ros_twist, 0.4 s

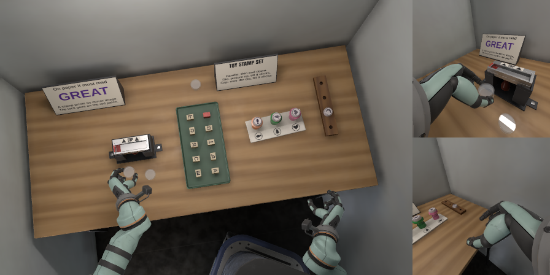R 378 -2 937, 50 49 -71, 70 -71 0, 32, tips 13 9 104, 12 70 106, 6 37 62. L 257 553 874, 63 0 -77, -3 -100 -2, 18, tips 13 -16 105, 12 -58 105, 5 -36 57. Base. Camera 173 244 2205, 20 9 -98, 35 -94 -2

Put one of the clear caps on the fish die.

right_twist: {linear: {x: 0.000, y: 0.000, z: 0.000}, angular: {x: 0.00, y: 0.00, z: 0.00}}
right_gripper: {position: 0.032}
right_thumb: {thumb_x: 0.000, thumb_y: 0.000, thumb_z: 0.000}
right_index: {index_x: 0.000, index_y: 0.000, index_z: 0.000}
right_middle: {middle_x: 0.000, middle_y: 0.000, middle_z: 0.000}
left_twist: {linear: {x: 0.139, y: -0.150, z: 0.104}, angular: {x: 0.00, y: 0.01, z: -0.13}}
left_gripper: {position: 0.003}
left_thumb: {thumb_x: 0.000, thumb_y: 0.000, thumb_z: 0.000}
left_index: {index_x: 0.000, index_y: 0.000, index_z: 0.000}
left_middle: {middle_x: 0.000, middle_y: 0.000, middle_z: -0.008}
cmd_vel: {linear: {x: 0.000, y: 0.000}, angular: {z: 0.000}}
